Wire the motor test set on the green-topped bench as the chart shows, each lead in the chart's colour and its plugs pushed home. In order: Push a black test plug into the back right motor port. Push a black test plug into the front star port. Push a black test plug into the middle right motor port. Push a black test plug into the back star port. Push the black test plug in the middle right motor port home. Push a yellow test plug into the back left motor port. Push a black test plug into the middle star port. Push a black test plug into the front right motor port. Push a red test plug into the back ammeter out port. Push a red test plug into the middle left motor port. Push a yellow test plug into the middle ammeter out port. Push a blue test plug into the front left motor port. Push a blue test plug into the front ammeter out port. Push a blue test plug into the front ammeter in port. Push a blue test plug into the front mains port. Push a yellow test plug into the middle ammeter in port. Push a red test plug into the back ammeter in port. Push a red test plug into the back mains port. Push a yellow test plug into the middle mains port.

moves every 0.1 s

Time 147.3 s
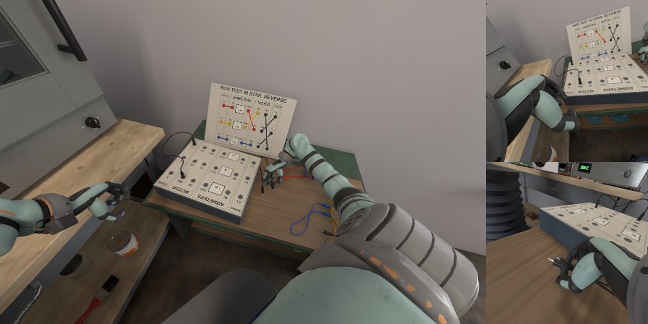C548 R543642345504585447400500493002t515529590i517548591m506538553e590603305 L441600295546588508518500402011t514478590i514443592m506464562e392596210 E464541

R476451503515501501500e506495500
R475449504516501501500e504493504
R474449504517500502500e500492508
R471452505518500502500e495494511
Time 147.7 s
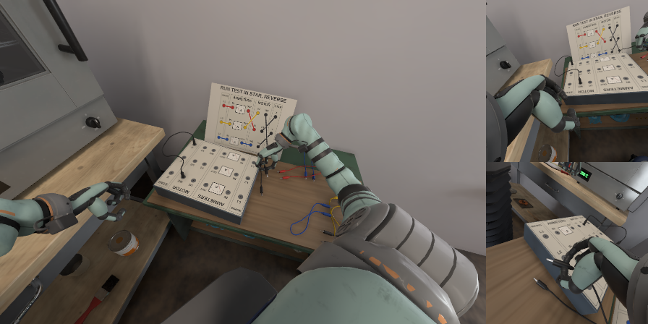C548 R534623348502594467400500494002t515529590i518548591m506538553e593600307 L441600295547588508518500402011t514478590i514443592m506464562e393596210 E464541

R465466506521501502500e484504510
R457482507524501502500e472516506
R453492508525501502500e463523503
R453497508526501502500e458526498
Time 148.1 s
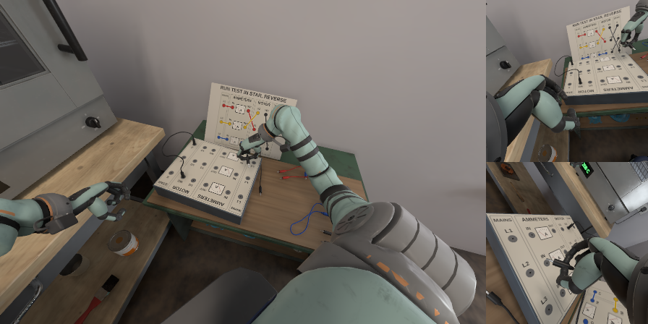C548 R513613353500600506400500495002t515529590i518548591m506538553e582605310 L441600295546588508518500402011t514478590i514443592m506464562e393596210 E464541

R453499508526500502500e455526494
R452499508526500501500e453524490
R452500508527501501500
R452500508527501501500
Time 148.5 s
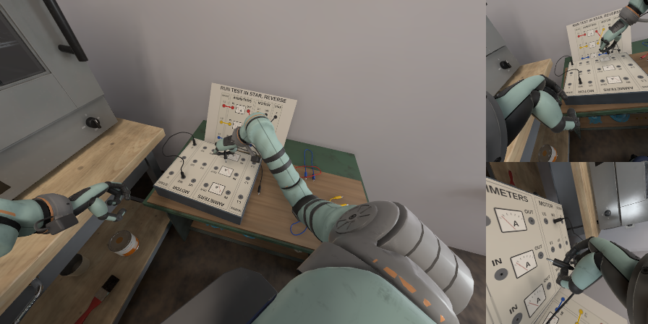C548 R492614359498590544400500496001t515529590i518547591m506538553e563615306 L441600295546588508518500402011t514478590i514443592m506464562e393596210 E464541

R453500508527501501500
R453501508527500501500
R455503508526500501500
R459507507523500501500
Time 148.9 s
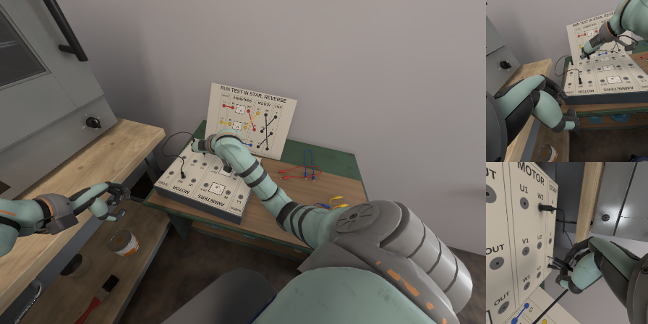C548 R472614365498566575400500497001t515529590i518547591m506538553e550619301 L441600295546588508518500402011t514478590i514443592m506464562e393596210 E464541

R468515504518500500500
R478522502513500500500
R487521502509500500500t502509496
R492517501505499500500
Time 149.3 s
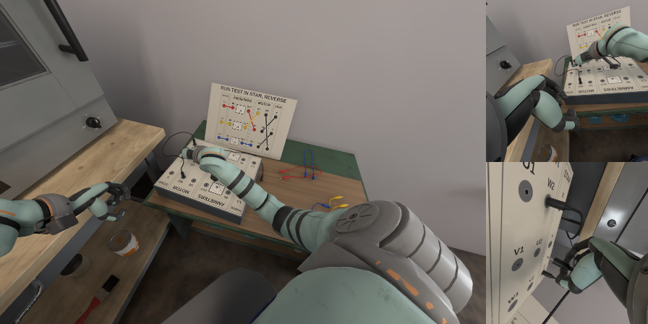C548 R463622367498552585400500498002t516529590i518547591m506538553e546621298 L441600295547588508518500402011t514478590i514443592m506464562e393596210 E464541

R496509499503499500500
R499502499t501506498i499494497
Rt501505498i499495497
Rt500504499i499496498
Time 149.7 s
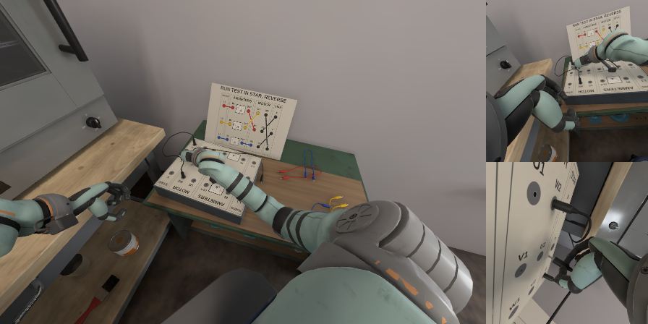C548 R462623367498551586400500497002t517528590i517547591m506538553e546621297 L441600295547588508518500402011t514478590i514443592m506464562e393596210 E464541

hold
Ri500496498
R502499500
hold
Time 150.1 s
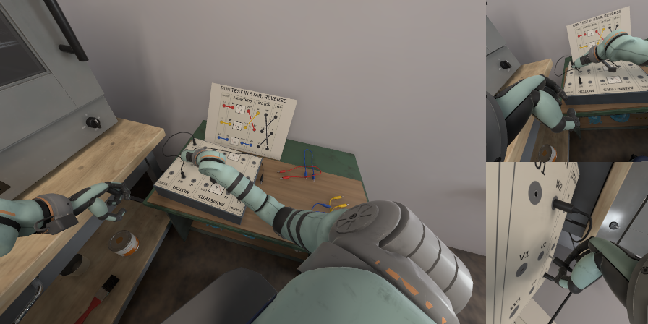C548 R462624367498551586400500497003t517528590i515548591m506538553e547621297 L441600295547588508518500402011t514478590i514443592m506464562e393596210 E464541

hold
hold
hold
hold
hold
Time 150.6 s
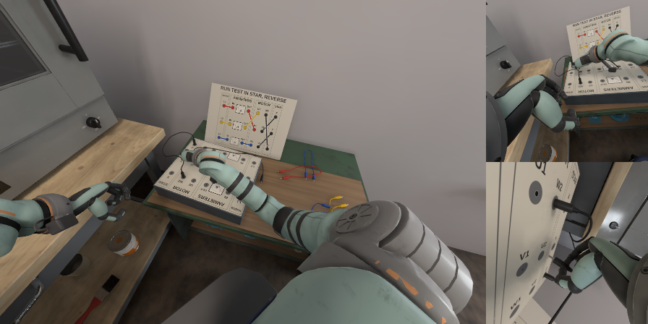C548 R462624367498551586400500497003t517528590i515548592m506538553e547621297 L441600295547588508518500402011t514478590i514443592m506464562e393596210 E464541

R501500499501500495500
R501501499502500490500
R500501499502500490500
R500500499501500492500t498505498i501495498
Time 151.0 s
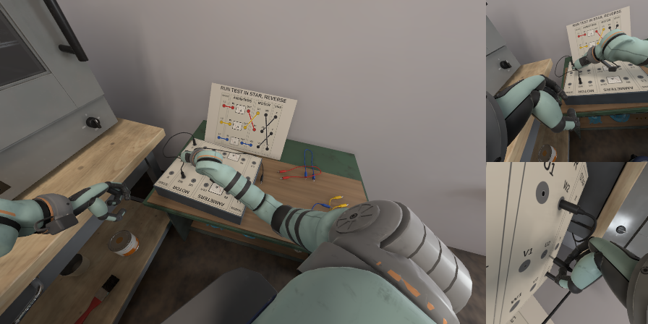C548 R462625367503549587401511497003t517528590i515548592m506538553e545621298 L441600295547588508518500402011t514478590i514443592m506464562e393596210 E464541

R501499499501500495500
hold
hold
hold
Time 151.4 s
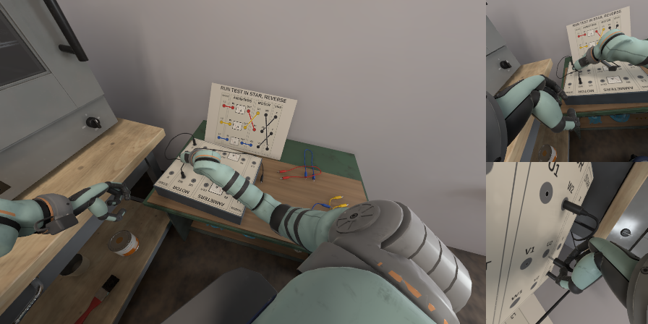C548 R462625367505548588401516497002t515528590i515548592m506538553e544620299 L441600295547588508518500402011t514478590i514443592m506464562e393596210 E464541

hold
hold
hold
hold
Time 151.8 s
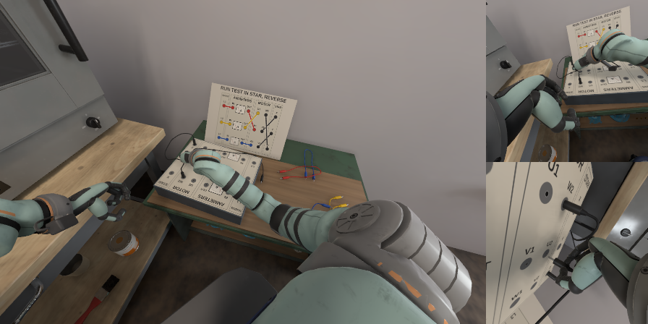C548 R462625367505548588401516497002t515528590i515548592m506538553e544620299 L441600295547588508518500402011t514478590i514443592m506464562e393596210 E464541

hold
hold
R499499500503500502500
R498499501506500504500
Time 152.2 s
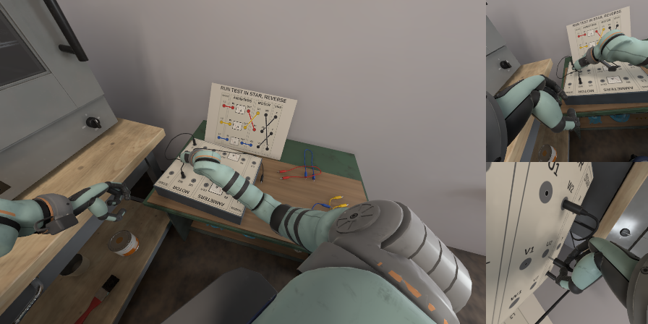C548 R462625367505547588401514498002t515528590i515548592m506538553e544620298 L441600295547588508518500402011t514478590i514443592m506464562e393596210 E464541

R497499501507500504500
R498500501506500504500
R499501500504500502500
R500501500
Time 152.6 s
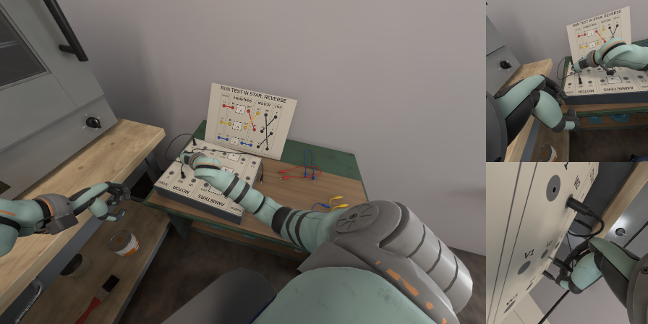C548 R461625368503539592400509499002t515528590i515548592m506538553e546621297 L441600295547588508518500402011t514478590i514443592m506464562e393596210 E464541

R500502499
R500503499
R501503499
R501502499
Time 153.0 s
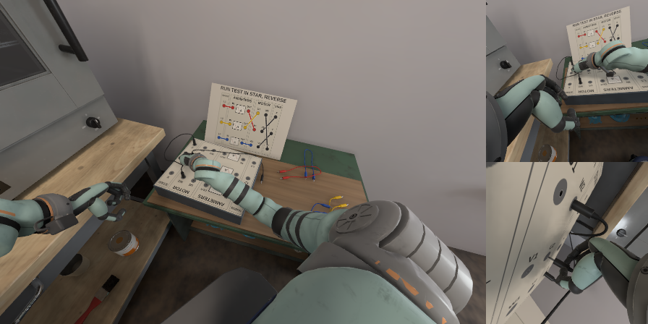C548 R461627368503539592400509499002t515528590i515548592m506538553e546622297 L441600295547588508518500402011t514478590i514443592m506464562e393596210 E464541

R502501499t501505498
R503501498t501506497i501493496
R504501498t501507497
R504501498t501508496i502491495
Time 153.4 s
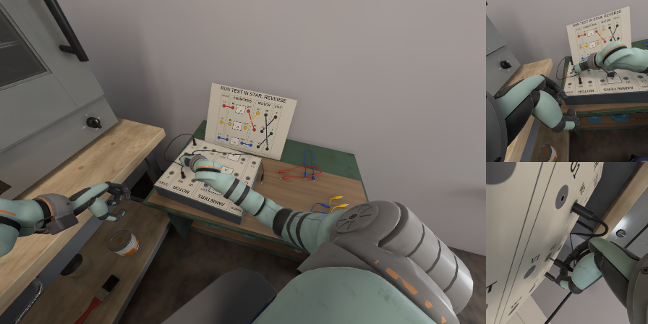C548 R461627367502539592400509499002t515528590i515548592m506538553e547622296 L441600295547588508518500402011t514478590i514443592m506464562e393596211 E464541

Rt501509496
Rt501510496i502489494
hold
hold
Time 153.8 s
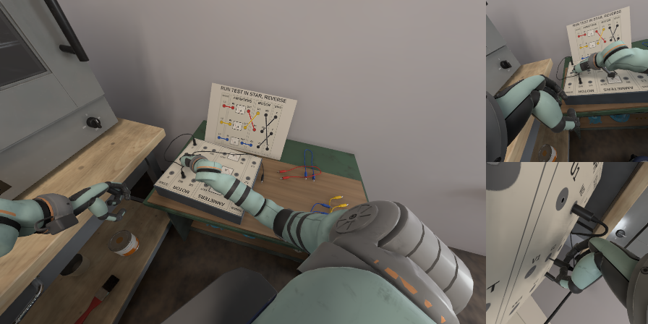C548 R462627367502539592400509499002t516529590i518549593m506538553e547622296 L441600295547588508518500402011t514478590i514443592m506464562e393596211 E464541

Ri500488492
R503499500
R503496500
R502494500t501508497i502489493 L501498499
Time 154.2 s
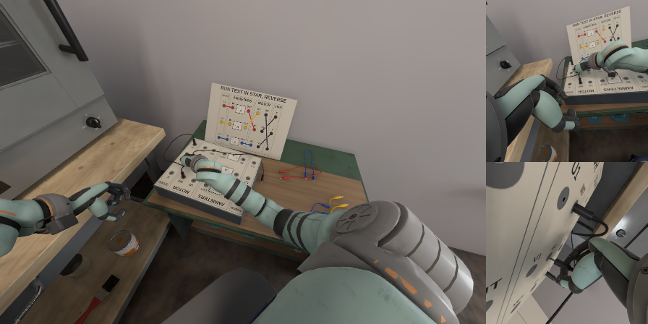C548 R462627367503539592400509499001t515529590i515548592m506538553e547622296 L441600295547588508518500402011t514478590i514443592m506464562e393596210 E464541

R500493499t501505499i502493496
R500494499t500503499i501494496
hold
hold
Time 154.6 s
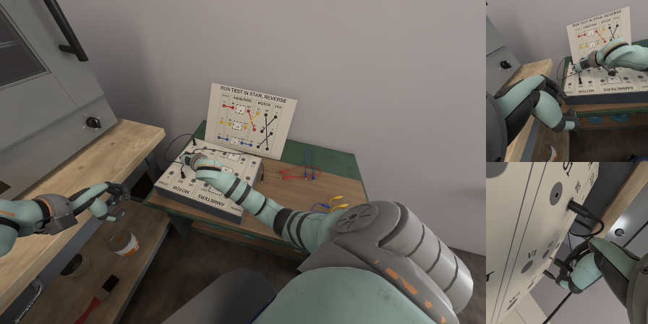C548 R462625367503539592400510499003t515528590i515548592m506538553e547622296 L441600295547588508518500402011t514478590i514443592m506464562e393596210 E464541

Rt501505498
hold
R499498500
R496499503
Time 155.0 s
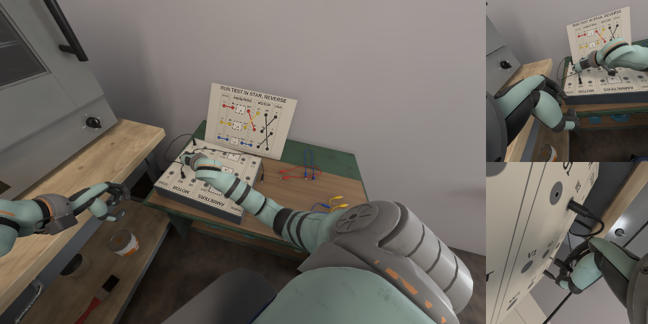C548 R462625367503539592400510499003t515527590i515548592m506538553e546622296 L441600295547588508518500402011t514478590i514443592m506464562e393596210 E464541

R495501504
R497503502
R500504500
R501503499
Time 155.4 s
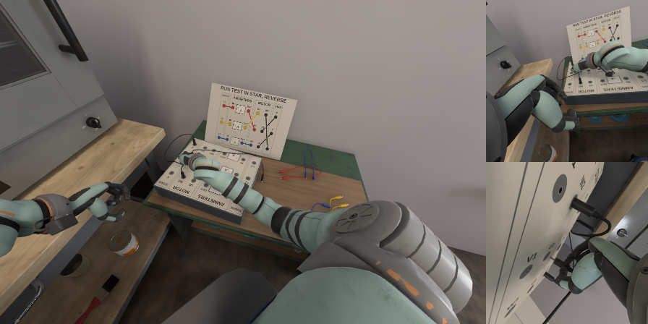C548 R460627368503539592400510499003t516527590i515548592m506538553e545621297 L441600295547588508518500402011t514478590i514443592m506464562e393596210 E464541

R501501499
R503501498t500506498
R504501498t501507498i502493496
R505500498t501508497i502491495
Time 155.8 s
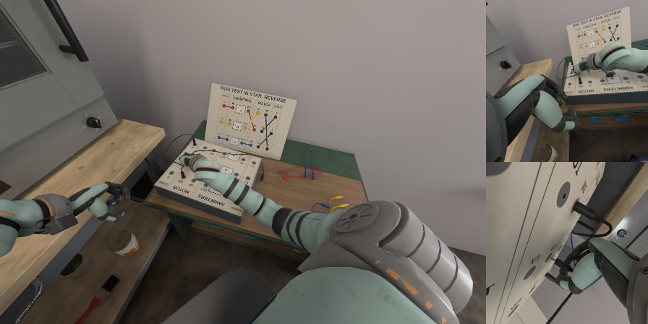C548 R461627368503539592400509499003t515528590i515548592m506538553e546622297 L441600295547588508518500402011t514478590i514443592m506464562e393596211 E464541

R505500498t501509496i502490494
Rt500510496i501488493
Ri502488493
R502500500500500500500t500508497i500490494
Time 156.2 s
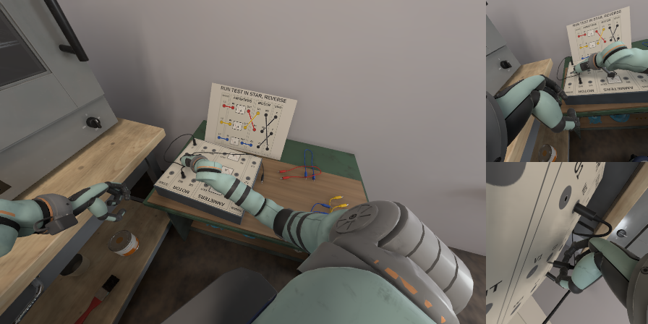C548 R462628367503539592400509499002t515528590i520548592m506538553e547622296 L441600295547588508518500402011t514478590i514443592m506464562e393596210 E464541

Ri497492495
Rt502505498i499494497
hold
R500498499
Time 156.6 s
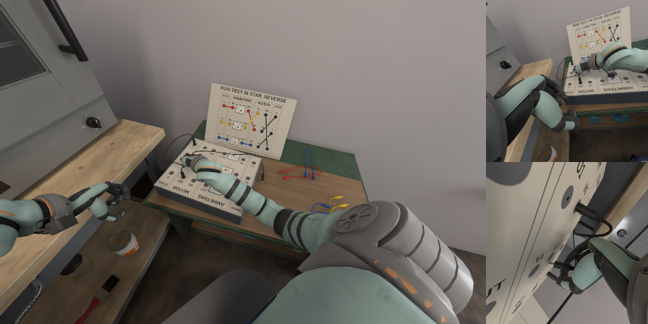C548 R462628367503539592400509499002t514528590i516547592m506538553e547622296 L441600295547588508518500402011t514478590i514443592m506464562e393596210 E464541

R500495499i501495497
R501493499t501505498
R501493499
R501493499
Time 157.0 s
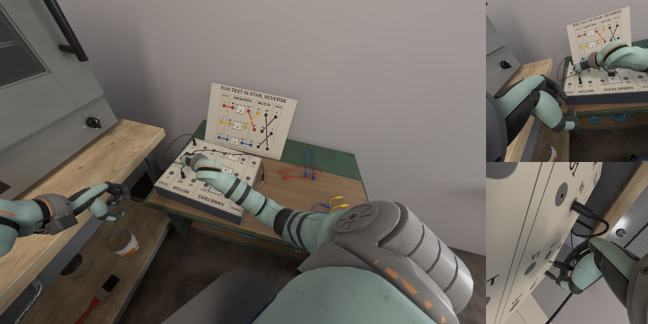C548 R462626367503539592400509499002t515528590i516548592m506538553e547622296 L441600295547588508518500402011t514478590i514443592m506464562e393596210 E464541

hold
hold
hold
hold
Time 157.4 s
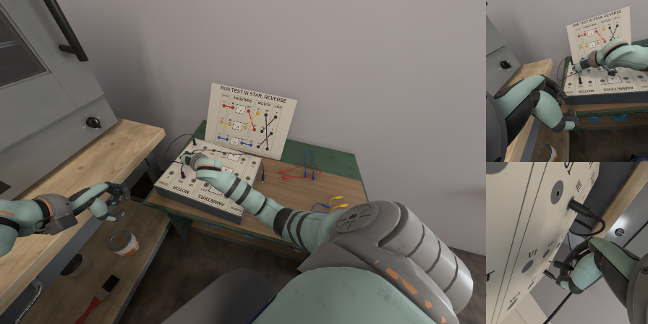C548 R462625367503539592400509499002t514528590i516548592m506538553e547622296 L441600295547588508518500402011t514478590i514443592m506464562e393596210 E464541

R499499500498500503500
R497499500495500505500
R497499500495500506500
R497499500495500506500
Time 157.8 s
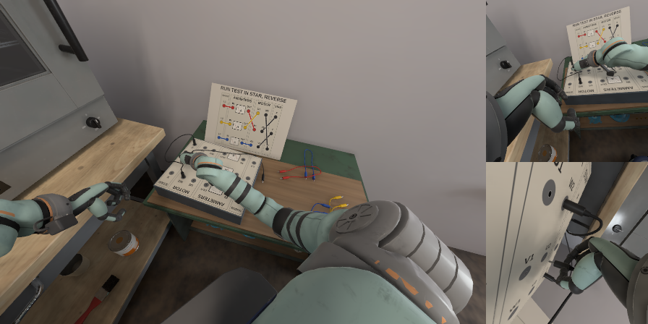C548 R461626367500545589400502499003t514528590i516548592m506538553e546622296 L441600295547588508518500402011t514478590i514443592m506464562e393596210 E464541

R498502500
R500504500
R501503499
R501502499
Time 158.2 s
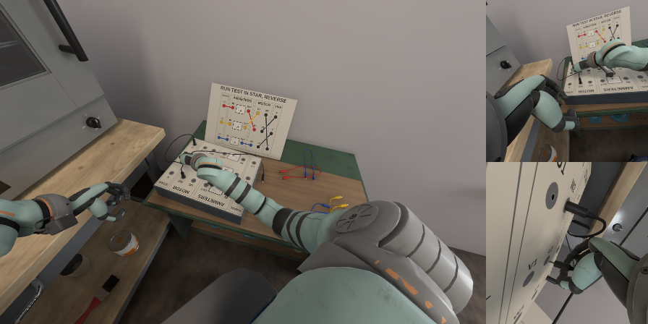C548 R460628368499546589400500498003t514528590i516548592m506538553e546622296 L441600295547588508518500402011t514478590i514443592m506464562e393596210 E464541

R502501499
R504500499
R505500500t500507497i501493496
R505500501t500508497i501492496
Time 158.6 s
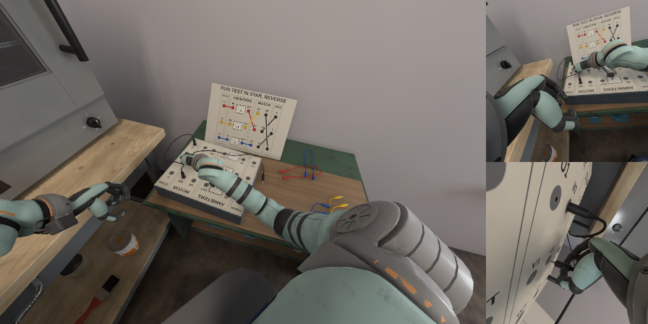C548 R461628367498546589400500498003t514528590i516548592m506538553e547622296 L441600295547588508518500402011t514478590i514443592m506464562e393596210 E464541

Ri502491495
Rt501510496i502489494
Rt501510495i502488493
Ri500490494
